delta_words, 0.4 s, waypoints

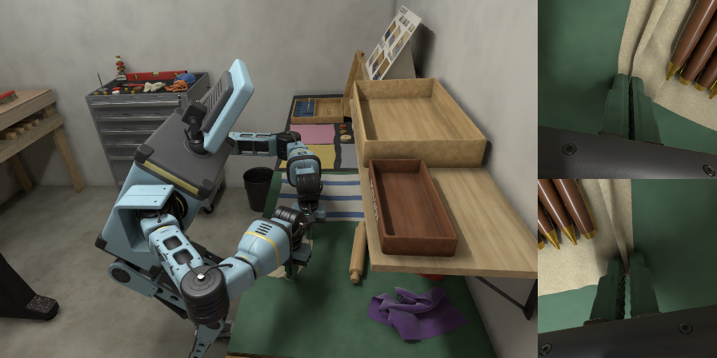R 3 820 789, -1 100 0, 91 1 -41, 7. L 74 820 967, 1 100 0, -98 1 22, 2. Base. Camera 833, -4 52 86, 100 8 0

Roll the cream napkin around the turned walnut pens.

R right 15 up 4 ccw 3 open 1 L right 8 up 3 away 2 tipaway 0 close 2
